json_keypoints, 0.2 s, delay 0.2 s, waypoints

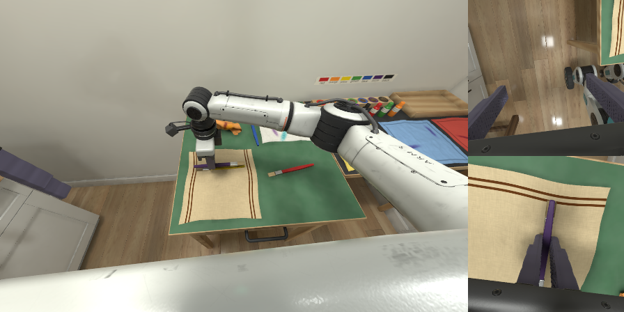R 461 44 838, 0 0 -100, 100 -3 0, 13. L 289 367 1054, 0 0 -100, 0 -100 0, 128. Base. Head -6 54. Camera 143 -7 1323, 58 -6 -81, -10 -100 0
{"right": {"points": [460.3, 44.0, 957.9, 444.2, 44.8, 837.9, 477.2, 44.0, 838.0]}, "left": {"points": [288.1, 367.6, 1173.9, 288.6, 293.4, 1054.0, 288.5, 441.4, 1053.7]}, "base": [0.0, 0.0, 0.000], "head": [-0.098, 0.949]}

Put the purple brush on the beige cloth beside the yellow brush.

{"right": {"points": [460.3, 44.0, 948.5, 446.1, 44.4, 828.4, 475.5, 43.5, 828.5]}, "left": {"points": [288.0, 367.6, 1173.9, 288.5, 293.4, 1054.0, 288.4, 441.4, 1053.7]}, "head": [-0.101, 0.949]}
